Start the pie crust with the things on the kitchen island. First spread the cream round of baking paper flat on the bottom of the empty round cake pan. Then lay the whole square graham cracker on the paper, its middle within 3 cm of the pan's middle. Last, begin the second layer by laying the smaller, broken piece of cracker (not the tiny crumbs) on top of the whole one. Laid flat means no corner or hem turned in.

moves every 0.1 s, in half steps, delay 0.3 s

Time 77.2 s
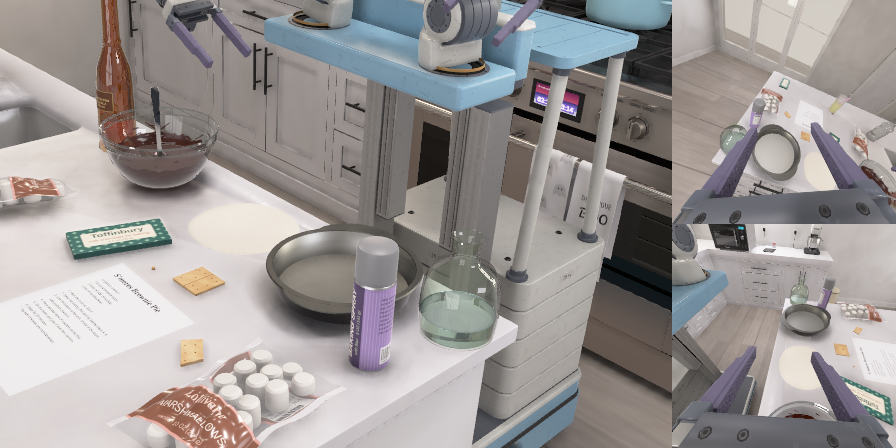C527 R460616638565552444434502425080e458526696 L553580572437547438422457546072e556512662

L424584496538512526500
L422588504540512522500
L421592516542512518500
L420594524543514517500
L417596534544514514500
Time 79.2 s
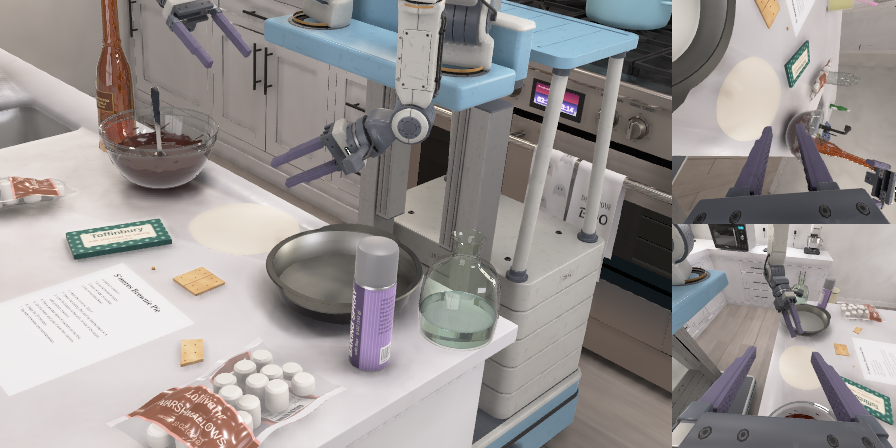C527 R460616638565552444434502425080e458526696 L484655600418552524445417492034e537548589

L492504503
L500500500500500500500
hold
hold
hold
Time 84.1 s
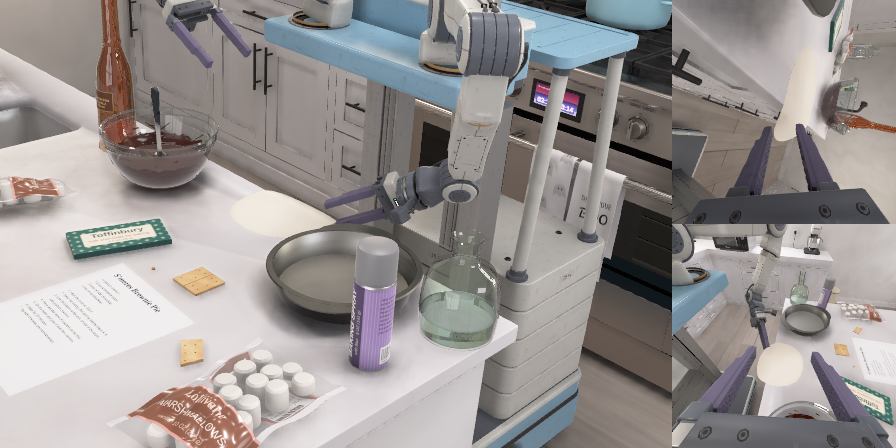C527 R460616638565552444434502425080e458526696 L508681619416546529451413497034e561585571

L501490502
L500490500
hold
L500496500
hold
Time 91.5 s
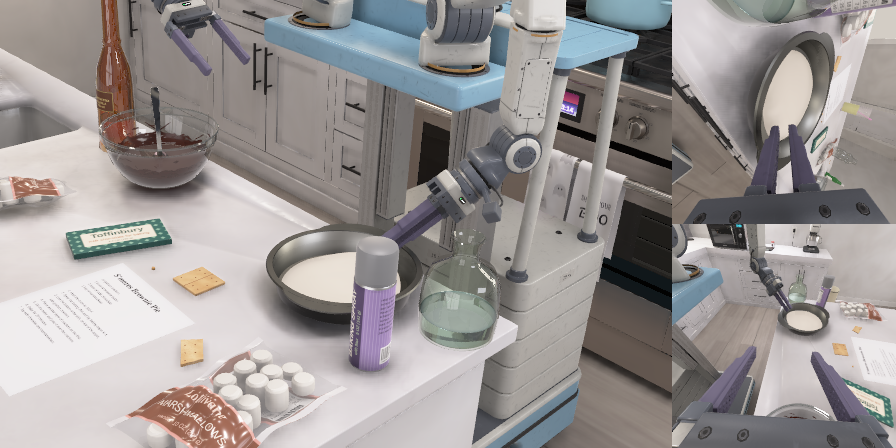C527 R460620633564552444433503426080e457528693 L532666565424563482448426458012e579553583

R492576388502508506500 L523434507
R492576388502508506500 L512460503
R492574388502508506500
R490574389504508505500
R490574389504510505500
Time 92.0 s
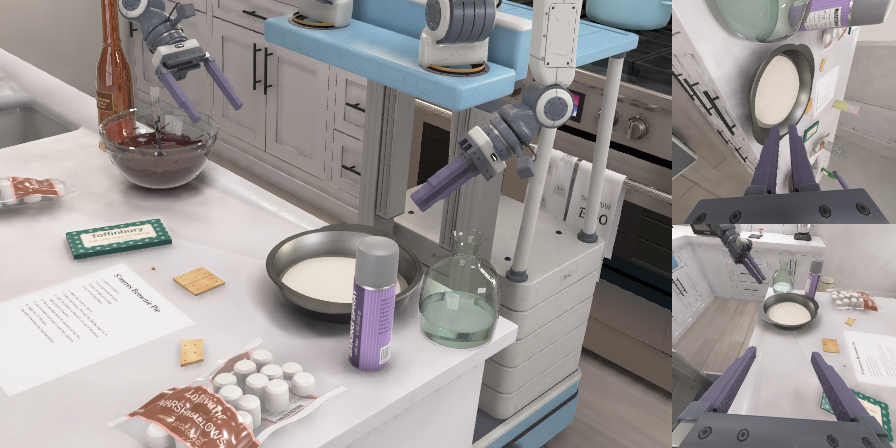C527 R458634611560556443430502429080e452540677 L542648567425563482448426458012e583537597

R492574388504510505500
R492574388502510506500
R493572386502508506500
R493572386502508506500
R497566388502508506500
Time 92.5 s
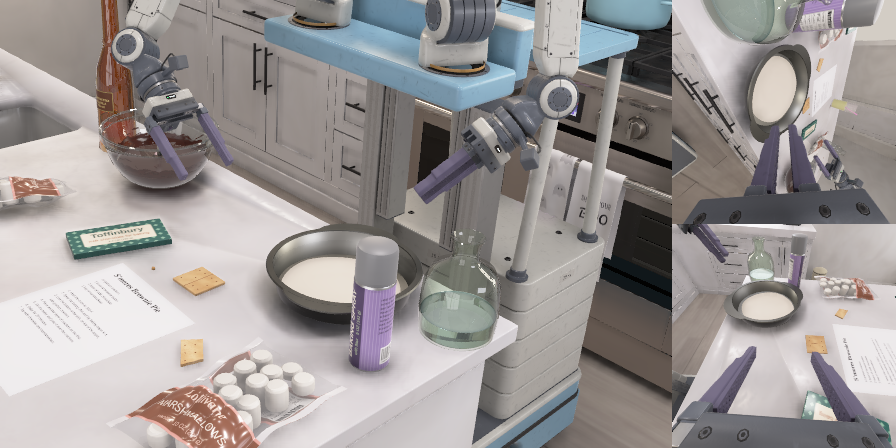C527 R456650587555560441426502433080e452557662 L542646568424563482448426458012e583535598

R499562394502508506500
R501548413502508506500
R500536434
R501518462
hold
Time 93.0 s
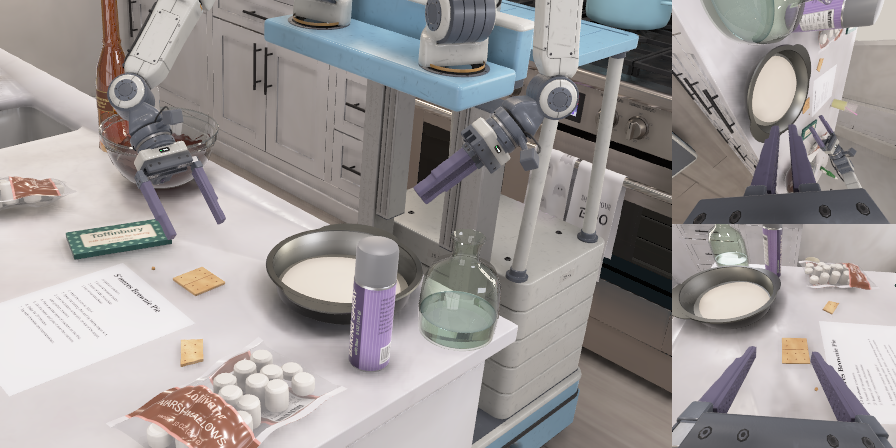C527 R455665564550563440423501437080e455580651 L542646567424563482448426458012e583535598

hold
hold
hold
R504510495
R507522489
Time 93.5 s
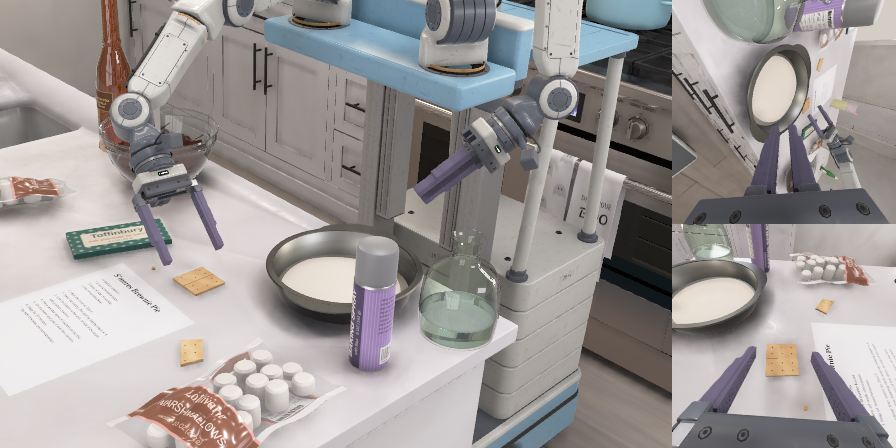C527 R456670555547564440421500438080e457592648 L542646568424563482448426458012e583535598

R513536485
R515542483
R513540487
R508534491
R504520495
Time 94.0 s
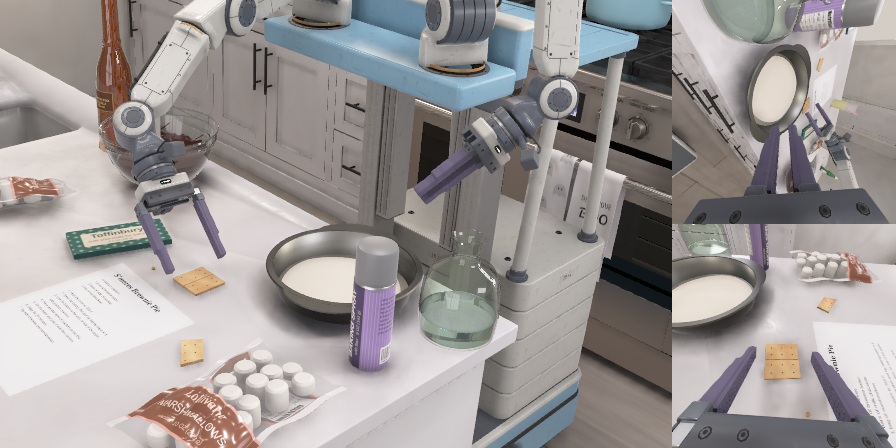C527 R457674553547564440421500438080e458596648 L542646567424563482448426458012e583535598

hold
hold
hold
R500500500500500500471
hold
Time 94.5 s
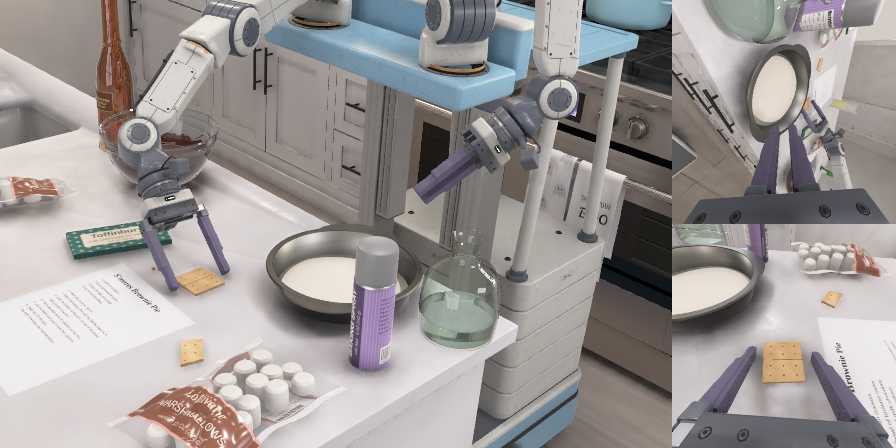C527 R458679552547564440421500439080e460605648 L542646568424563482448426458012e583535598

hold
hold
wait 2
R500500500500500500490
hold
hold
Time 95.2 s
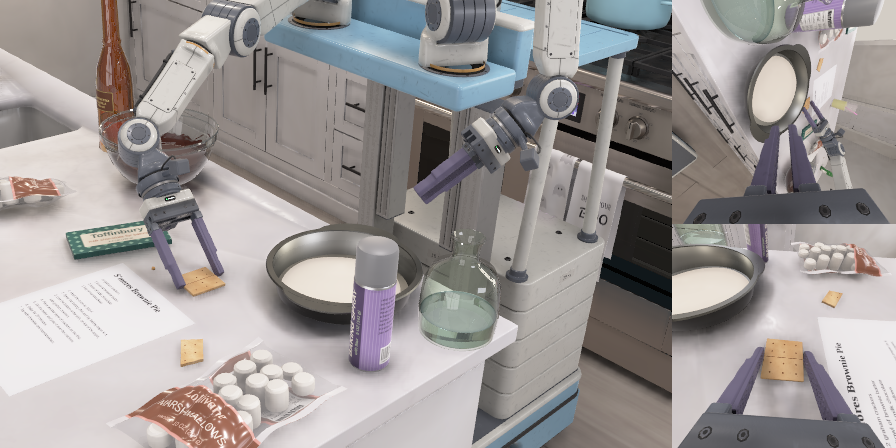C527 R458679552547564440421500439058e460605648 L542646568424563482448426458012e583535598

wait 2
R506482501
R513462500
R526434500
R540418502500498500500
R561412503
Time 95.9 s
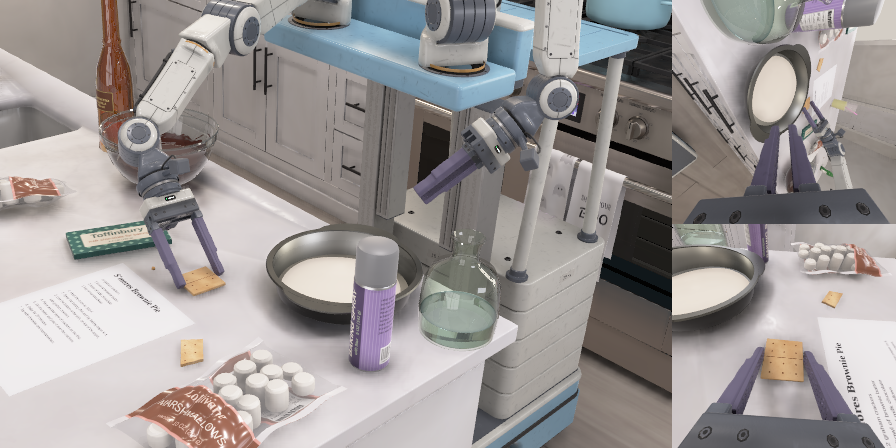C527 R459678552547564439421500439057e460604648 L542646567424563482448426458012e583535598

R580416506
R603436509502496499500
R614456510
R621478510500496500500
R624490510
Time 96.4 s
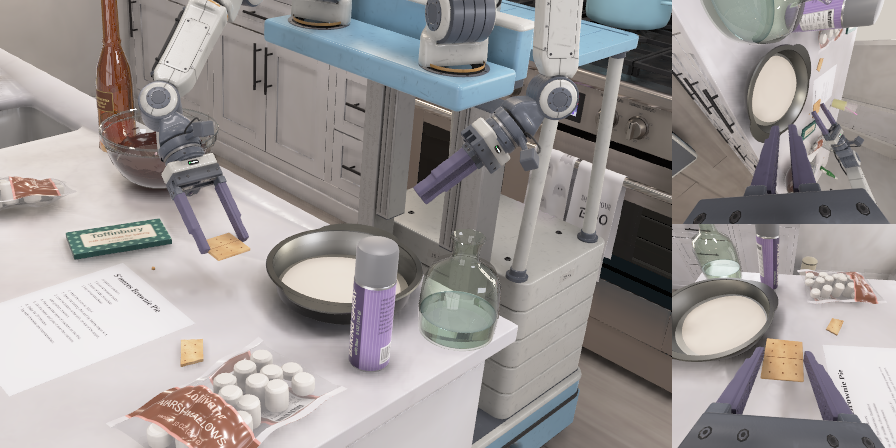C527 R470662552547564439421500438058e464582646 L542646567424563482448426458012e583535598

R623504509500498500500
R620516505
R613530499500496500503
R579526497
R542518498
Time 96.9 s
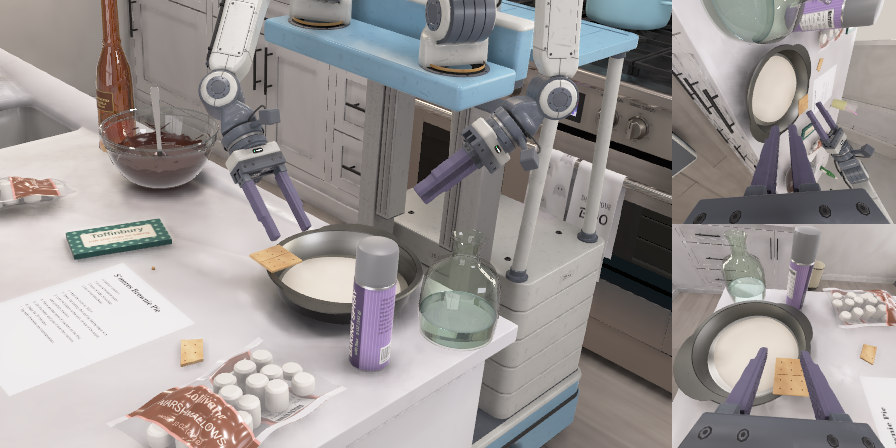C527 R496658554549564440423500437048e477568644 L542646568424563482448426458012e583535598

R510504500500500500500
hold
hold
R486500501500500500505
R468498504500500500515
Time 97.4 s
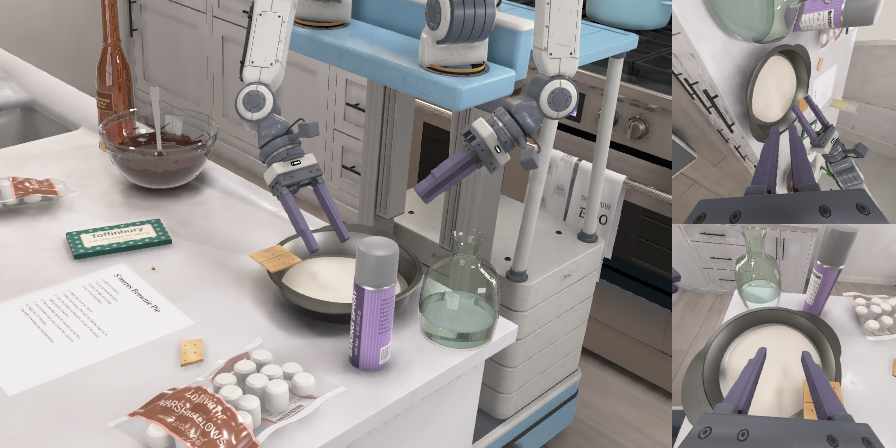C527 R508662553549564441424500436051e486569642 L542646568424563482448426458012e583535598

R442498507
R426496509500500500510
R416494509
R417494511500500500504
R429494509
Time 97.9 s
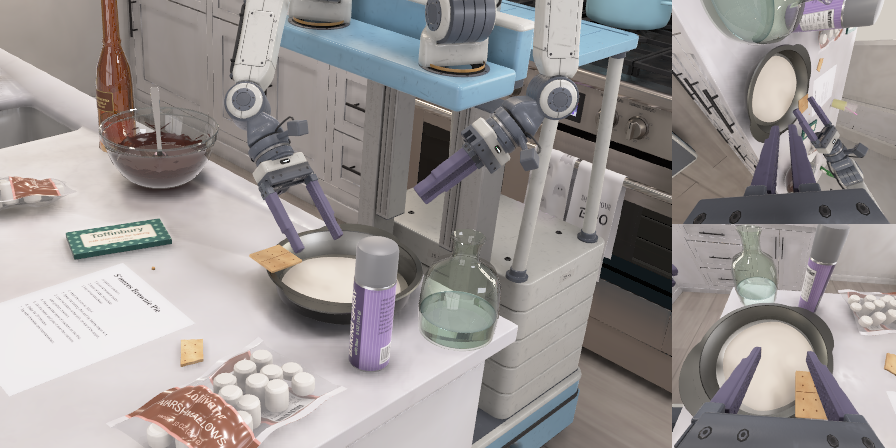C527 R503662554549564441424500436075e483569642 L542646568424563482448426458012e583535598

R446496509
R468498504
hold
hold
hold
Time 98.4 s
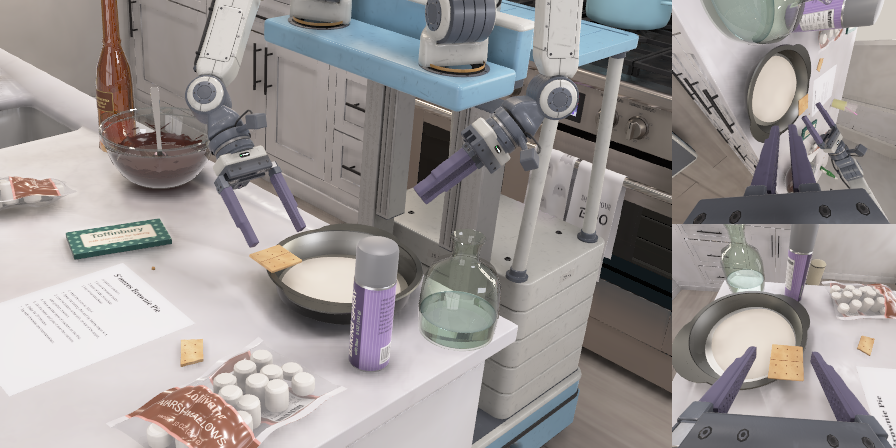C527 R487660556549564441423500436080e474570645 L542646568424563482448426458012e583535598

R504518492
R509534485
R511546484
R507542487
R504528492
hold
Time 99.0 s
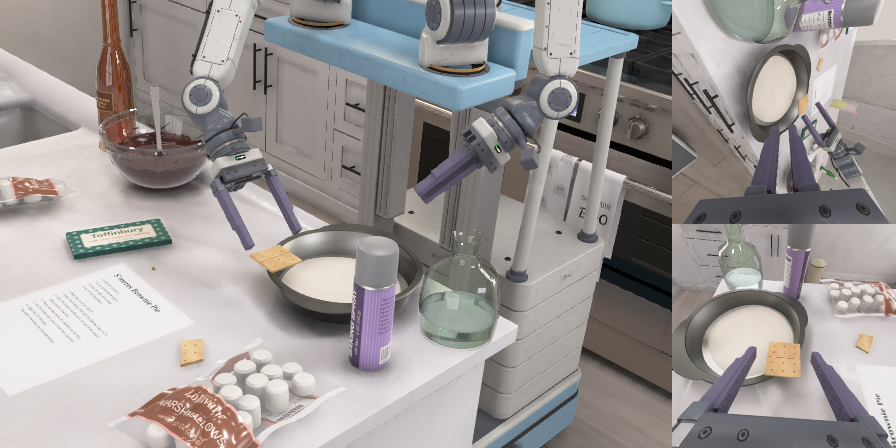C527 R487663555549564441424500436080e473573644 L542646568424563482448426458012e583535598

hold
hold
R501500502500500500471
hold
hold
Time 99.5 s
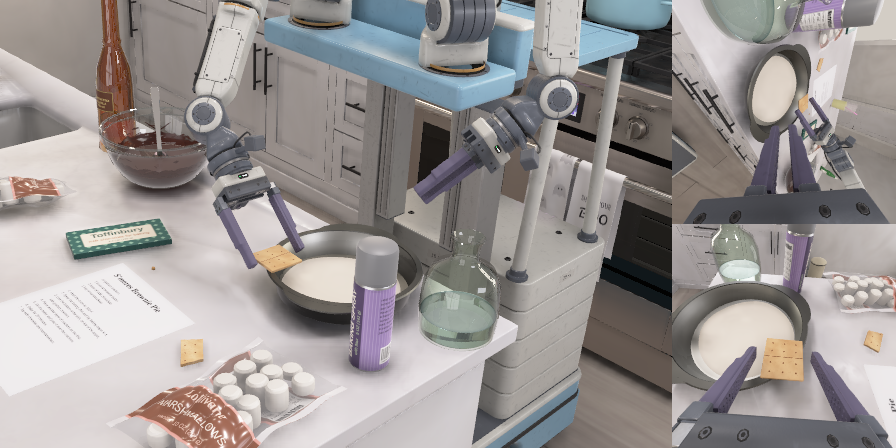C527 R488669553549564441423500436080e473578642 L542646568424563482448426458012e583535598

R500500500
hold
hold
R500500500500500500490
hold
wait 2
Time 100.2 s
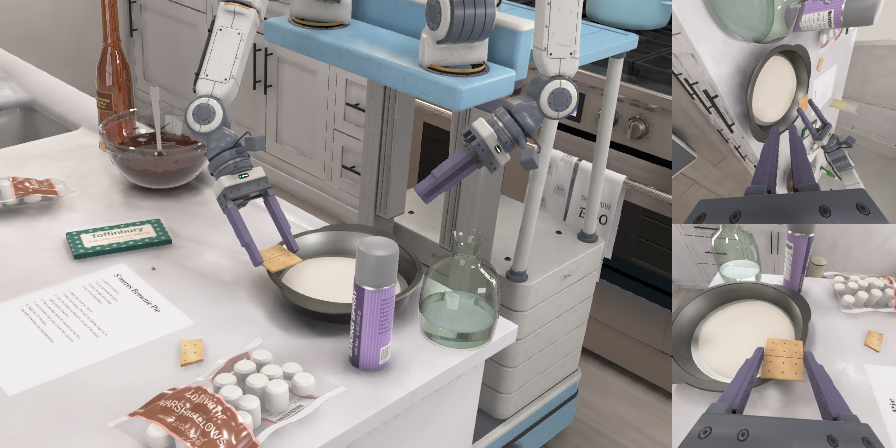C527 R488669553549564441423500436057e474578642 L542646567424563482448426458012e583535598

hold
R510488500
R522478498
R544478499
R562488498
R576500500
R582504498
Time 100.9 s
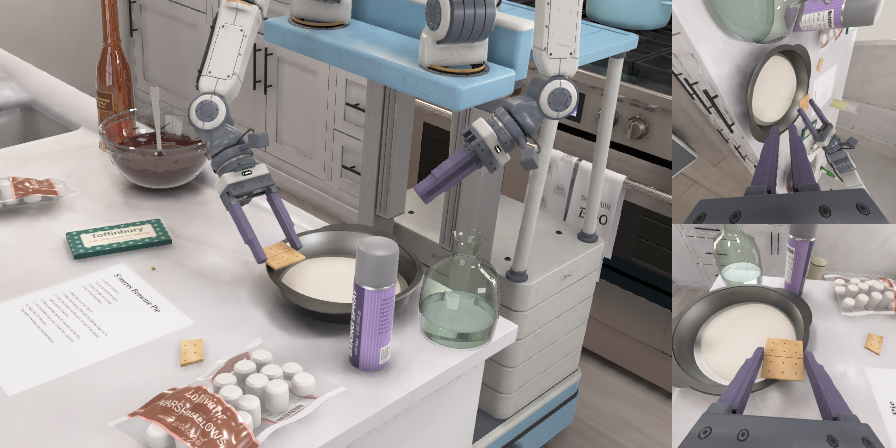C527 R490667553549564441423500436057e474577642 L542646568424563482448426458012e583535598

R582506498
R580506496
R569506497
R556504500
R533502500
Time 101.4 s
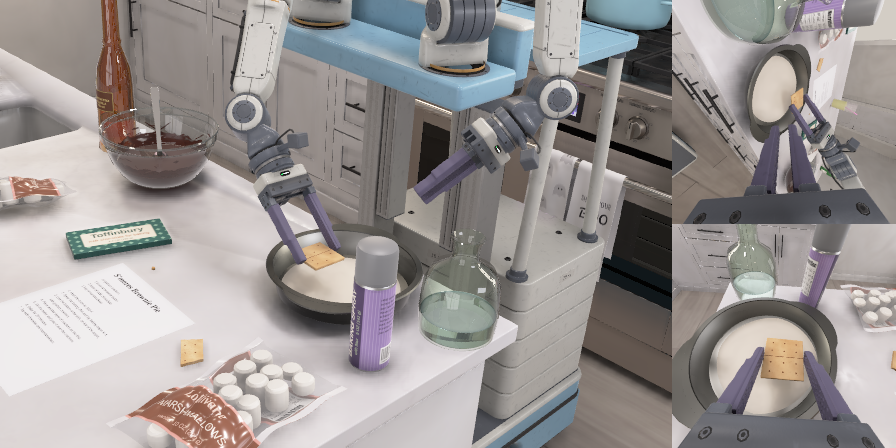C527 R506666553549564441423500436057e483573641 L542646568424563482448426458012e583535598

hold
hold
hold
R503514500
R503528500
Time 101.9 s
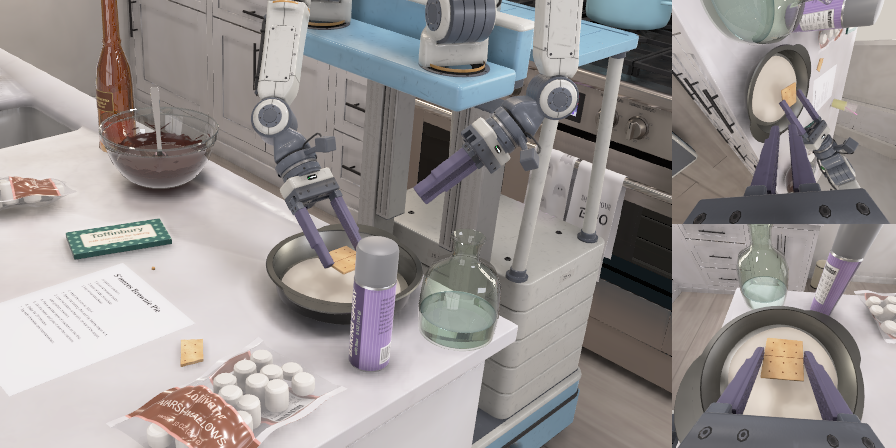C527 R515667552549564441423500436057e489573640 L542646568424563482448426458012e583535598

R506546501
R506550498
R506548501
R503538500
R500522500
R500510500500500500513
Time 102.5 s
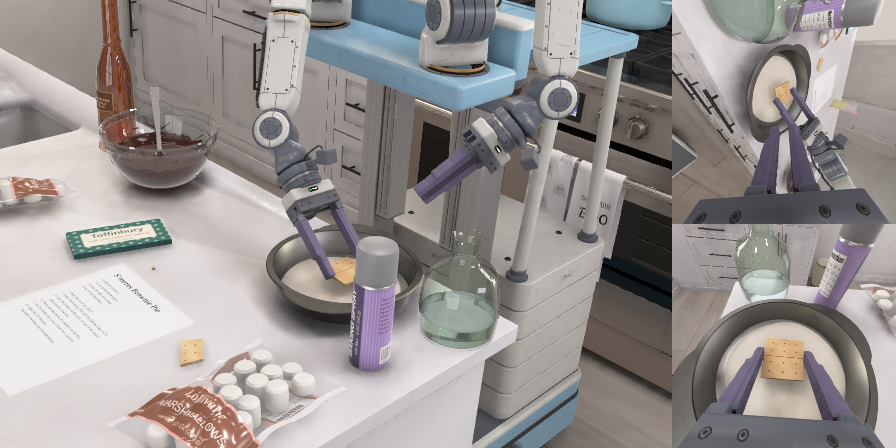C527 R516673552549564441424500436057e490578639 L542646568424563482448426458012e583535598

hold
hold
hold
hold
hold
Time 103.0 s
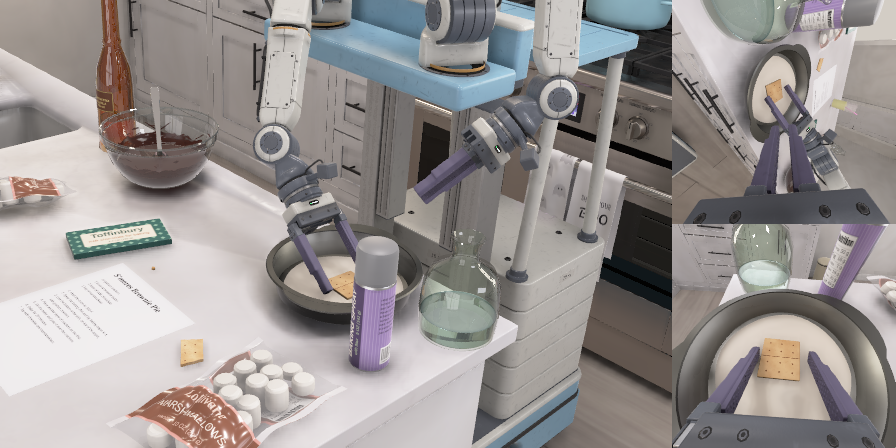C527 R516678552549564441424500436070e490583638 L542646568424563482448426458012e583535598

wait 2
R498480504 L491502495498504494500
R493456508 L481506489494508489500
R482422516 L467510480490514480500
R469406532 L456514473486518473500
R454410551 L446516466483520468500
R439426568 L439518461481522466500
R426448580 L435520459480522465500
R419462585 L433520456479522466527
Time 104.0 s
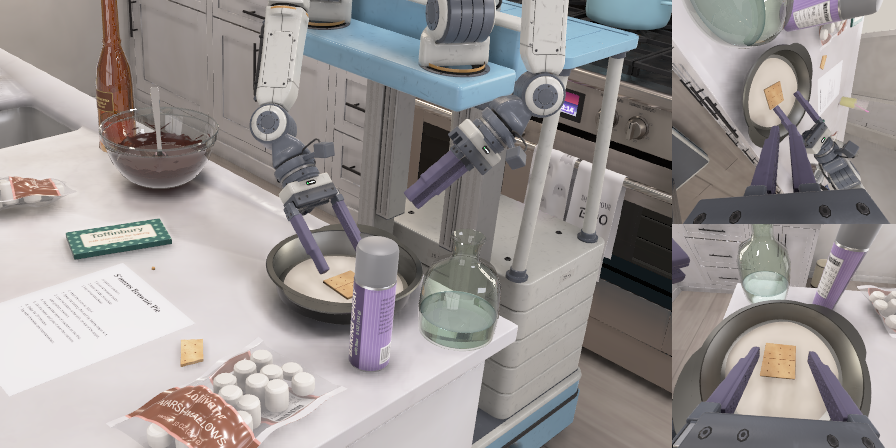C527 R514668555549564441423500436070e489572640 L538648565430569484439429465012e577534598

R416472590 L429520454477520464500
R416474590 L428520449476518466540
R416474590 L424520448475516464500
R416474590 L420520446473514465500
R416476590 L415520442473512465500
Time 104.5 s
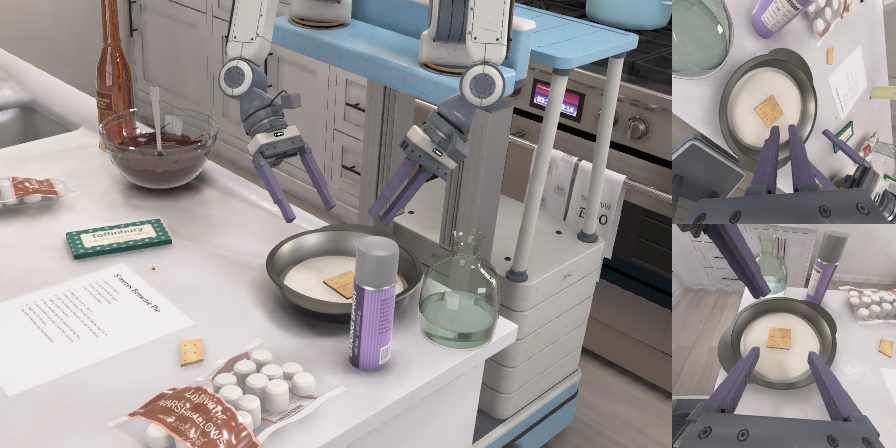C527 R499656571549564441423499436070e479555649 L524652556446583483418444486012e560533597

R416474590 L412520439471510466500
R415474589 L409520434469506466500
R418474586 L405520432469504466500
R431480574 L401520430467500467500
R446484557 L397520426466496469500
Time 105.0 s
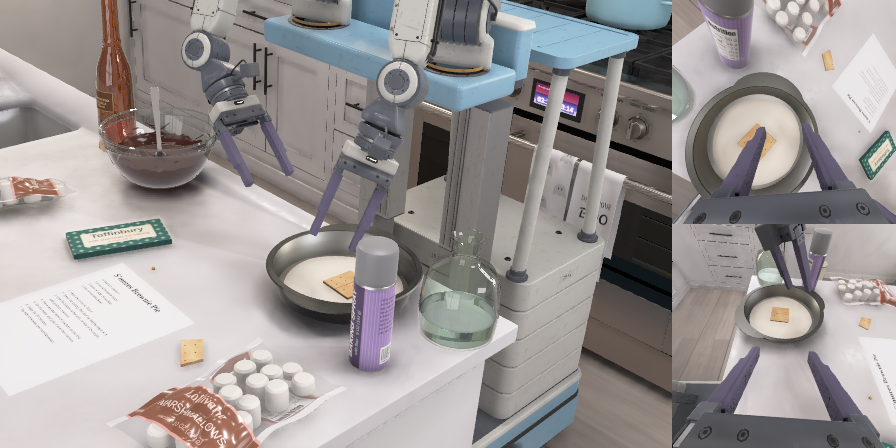C527 R481650590549564441423499436070e467546660 L507657544466590471406466504052e542536597

R470490533 L396520421465492471500
R485496517 L395520420465488474500
L398524420464482480500
L400528420462478484500
L410532423463474491500
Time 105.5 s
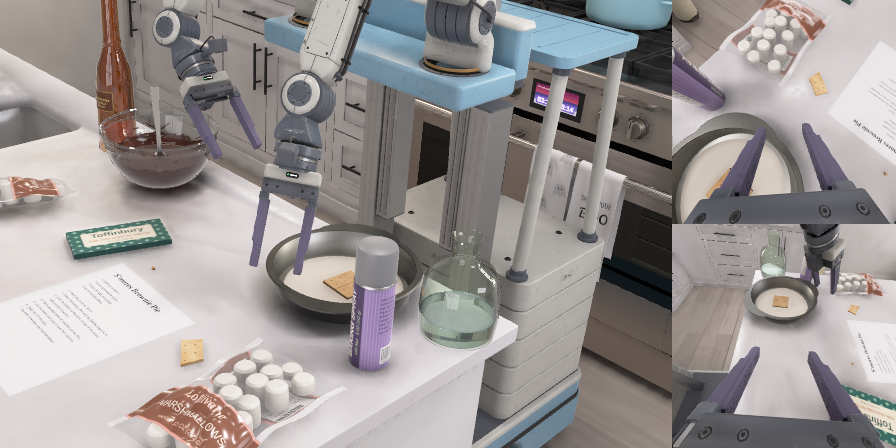C527 R467646605549564441423499436070e458541670 L486661530488586450401491509052e521549597

L422532429465474497500
L442526444471478502500
L458520459480482503500
L477510477488490504500
L490506487
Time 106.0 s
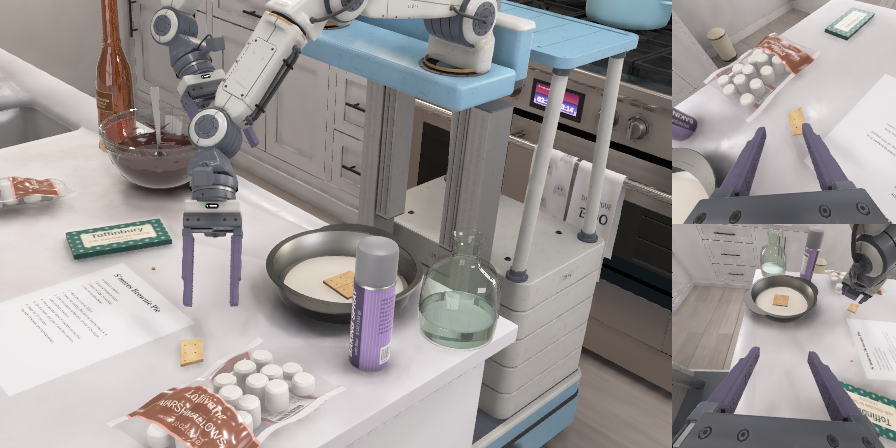C527 R467646605549564441423500436070e458541671 L465667514506571430400503494052e504577598

hold
hold
hold
L504510495
L507522489
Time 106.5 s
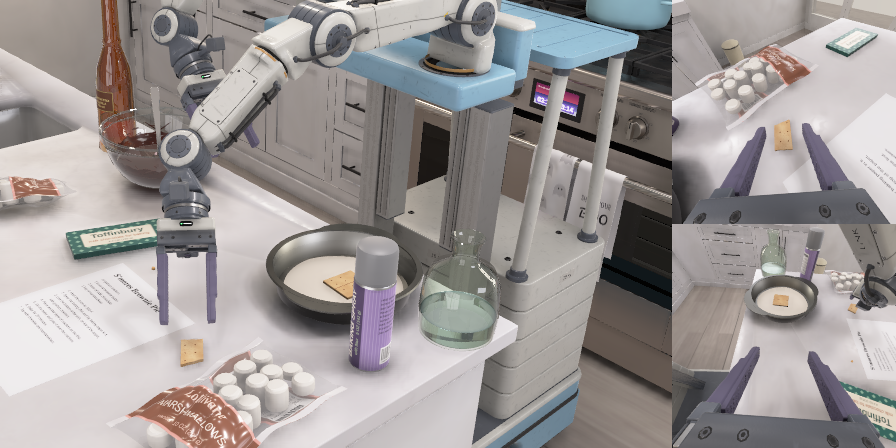C527 R467646605549564441424500436070e458541670 L460670509511565424401500486052e501592598

L509536485
L508542484
L505540486
L503534490
hold
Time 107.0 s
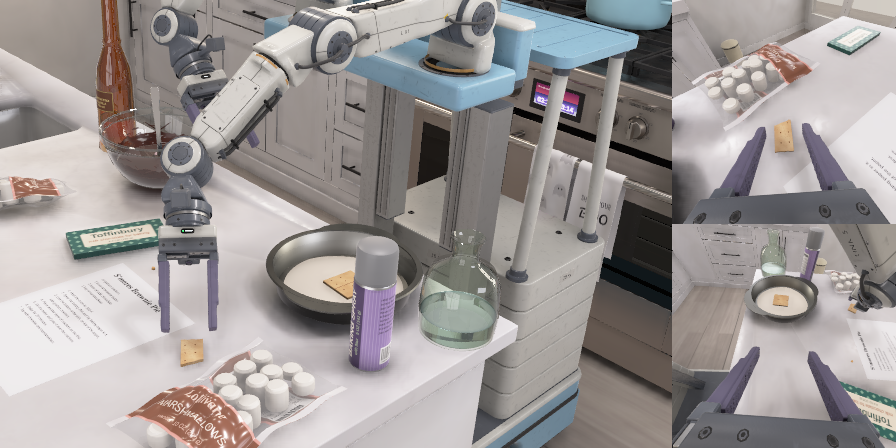C527 R467646605549564441424500436070e458541670 L461673507511564424401500486052e501595598

L502510499
hold
hold
L500500500
L500500500500500500472
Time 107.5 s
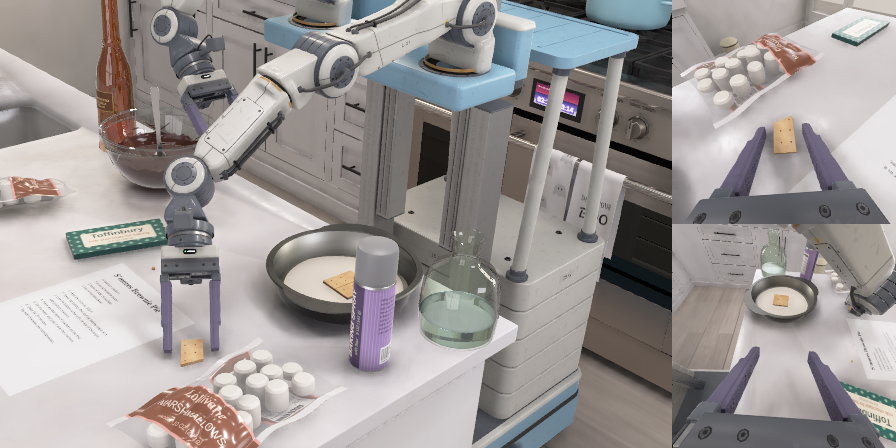C527 R467646605549564441424500436070e458541670 L461679505511564424401500486052e502604597

hold
hold
hold
hold
L500498500500500500493
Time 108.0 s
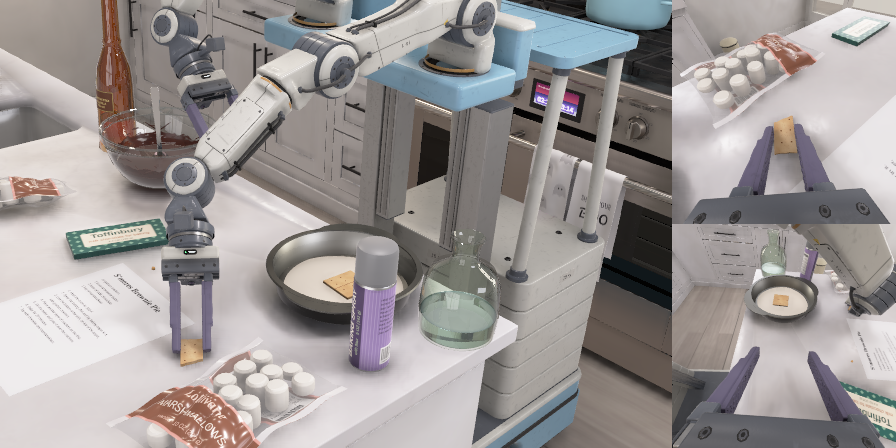C527 R467646605549564441424500436070e458541670 L462679505511564424401500486029e502604597

L500498500500500500504
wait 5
L501492502503504498500
L504484505509512495500
L509468511517522492500
L515458516523528490500
L520448523524534489500
L524444527524538492500
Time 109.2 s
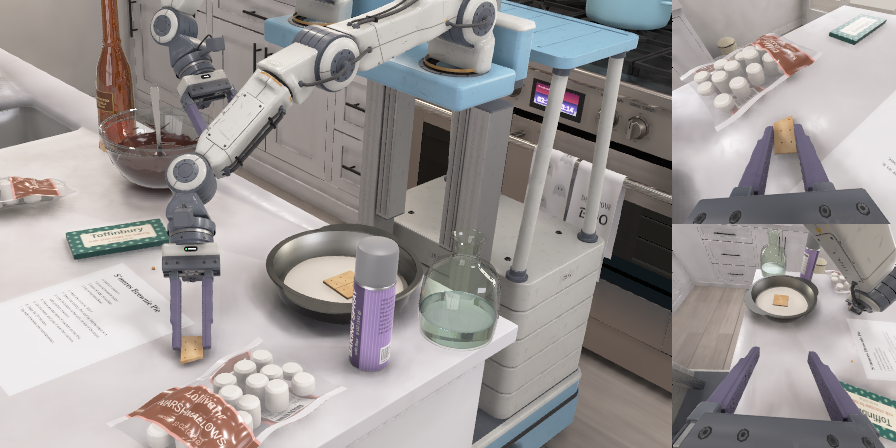C527 R467646605549564441424500436070e458541670 L462678505509566426401502490029e502601597

L530444532524542494500
L538446539522544498500
L545452546520544500500
L553458552517546502500
L562468561515546506500
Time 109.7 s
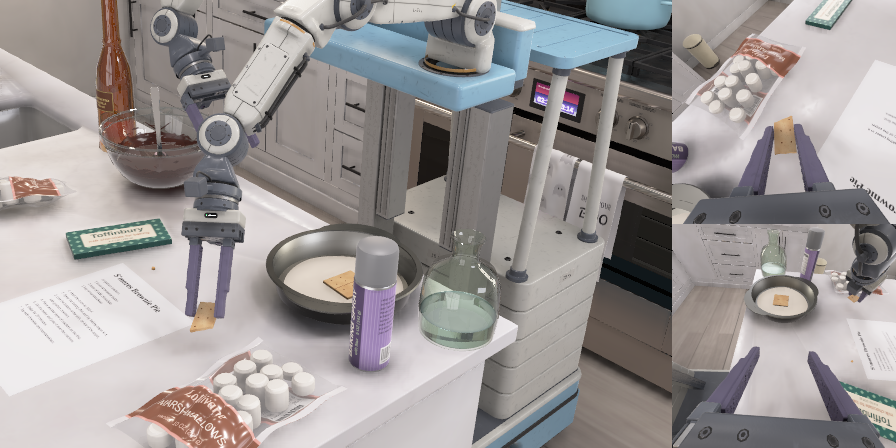C527 R467646605549564441424500436070e458541670 L466667511495577437402508518029e508576594

L569480566513544507500
L559490560511536507500
L548496546505526506500
Re500500500 L537500535502518506500e533474500
L533502530501514507500
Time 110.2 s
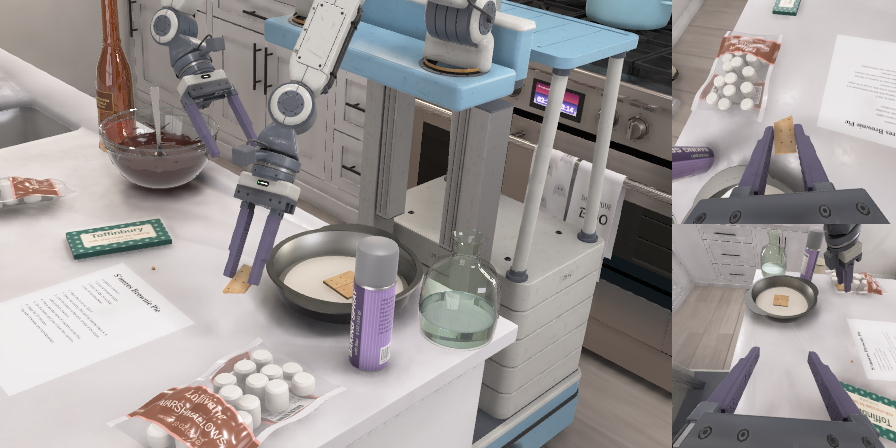C527 R467646605549564441424500435070e458541670 L478659522474583451413502549029e521553594

L532498528499514506500
L537504532499518506500
L554500547496524511500
L575496568493528518500
L596498582486528521500
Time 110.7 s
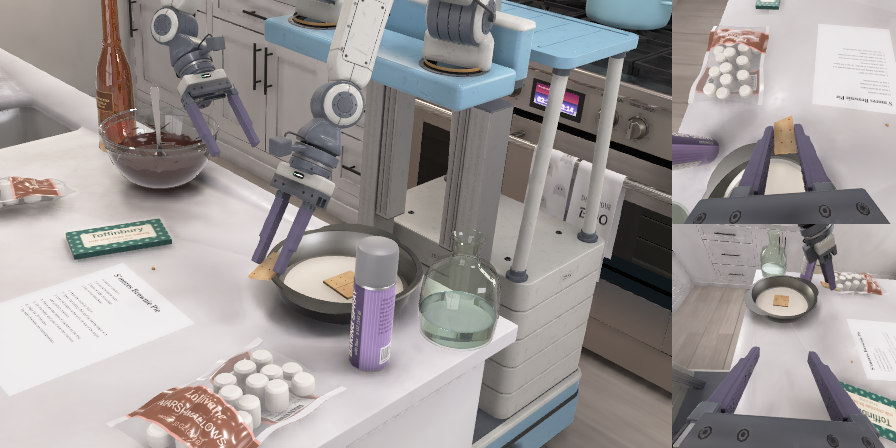C527 R467646605549564441424500436070e458541671 L486659529464582456420497560029e529546594

L600504584480522520500
L598520581478516517500
L589532570475510514500
L572540553479506509500
L551538536484502505500
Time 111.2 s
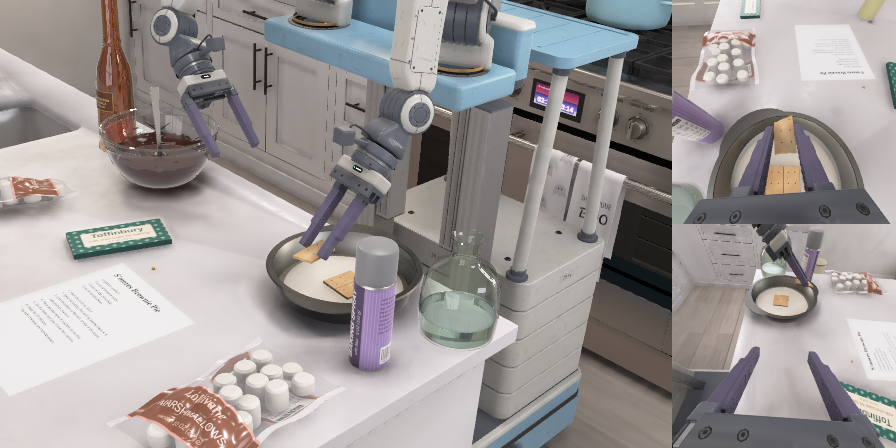C527 R467646605549564441424500436070e458541670 L503659544447573458433494574029e542542592

L527526519
L512514509496500501500
hold
hold
hold
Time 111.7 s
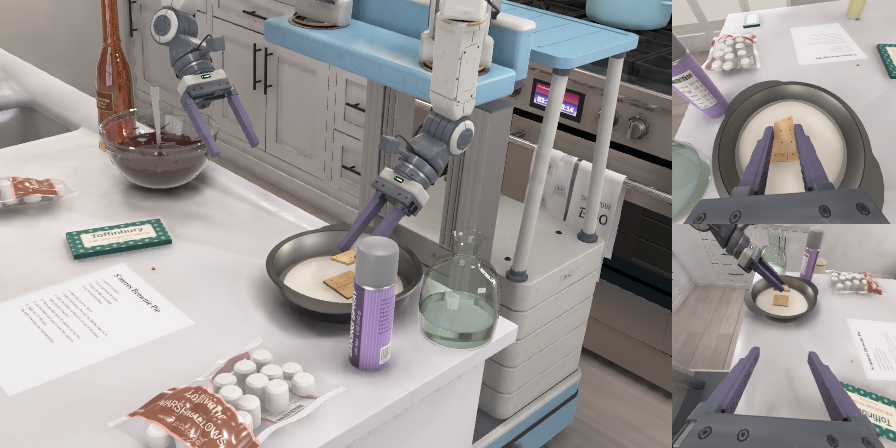C527 R467646605549564441424500436070e458541670 L516666553441565451436500576029e553551583

L500514500
L500526500
L500542500
L500546500
L500544500
L500536500
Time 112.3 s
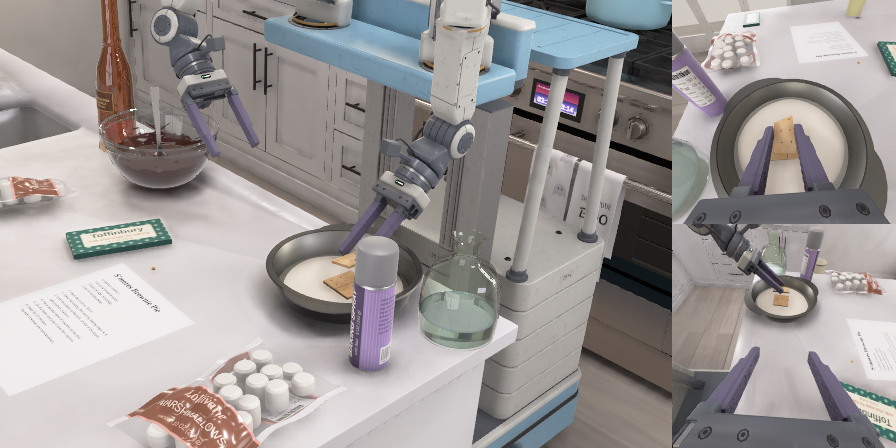C527 R467646605549564441424500436070e458541670 L516668553441564451436500577029e553554581

L500522500
L500510500500500500513
L500502500
hold
hold
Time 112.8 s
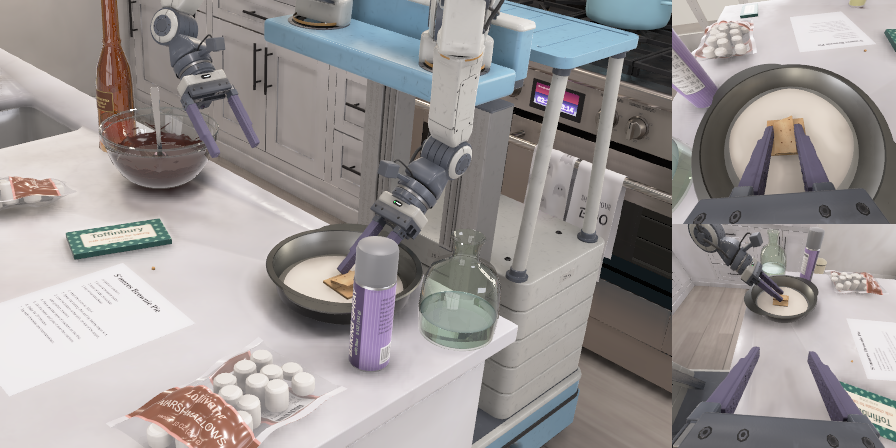C527 R467646605549564441424500436070e458541670 L516676553441564451436500577029e553562577

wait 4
L502478503
L508456504
L521424507
L534408504
L553402500
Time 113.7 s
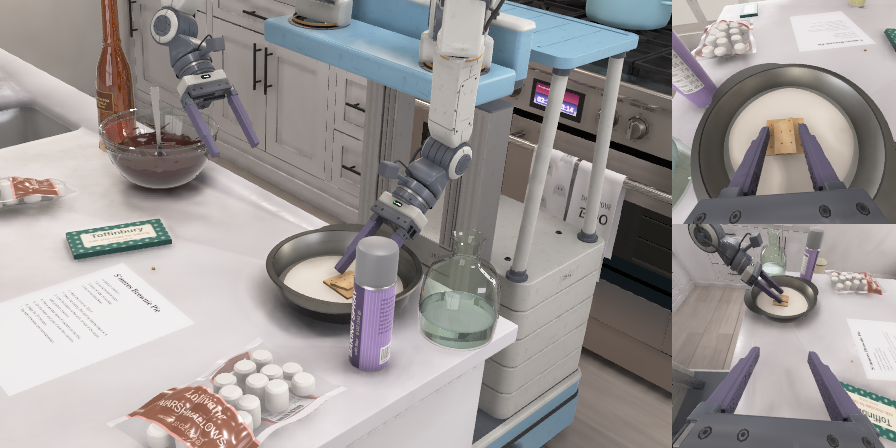C527 R467646605549564441424500436070e458541670 L516675553441564451436500577042e553562577

L568406493
L583418486
L588428483
L579442484
L560456486
